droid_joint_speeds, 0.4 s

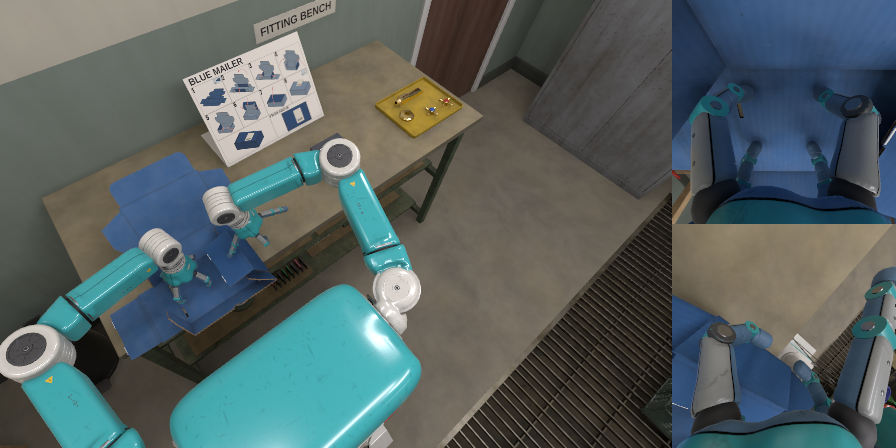R joints 102 42 -85 100 99 -100 -103, 441 -158 925, 0 -34 -94, -100 1 0, 35, tips 0 -25 111, 96 0 108, 0 24 111, -102 0 102. L joints 93 35 -82 92 -86 81 30, 465 72 855, 0 0 -100, 71 -70 0, 84, tips 0 49 123, 49 0 123, 0 -49 123, -49 0 123. Torso joints 354. Base. Camera -70 19 1820, 39 -35 -85, -63 -78 3

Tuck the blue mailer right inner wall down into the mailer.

[-0.04, 0.74, 0.24, 0.48, 0.18, 0.07, -0.15, 0.72, 0.000, 0.000, 0.000, 0.000, 0.000, 0.000, 0.000, 0.000, 0.000, 0.003, 0.000, 0.001, 0.00, 0.00, 0.00, 0.00, 0.00, 0.00, 0.00, 0.45, 0.000, 0.000, 0.000, 0.000, 0.000, 0.000, 0.000, 0.000, 0.000, 0.000, 0.000, 0.000, 0.001, 0.000, 0.000, 0.000]
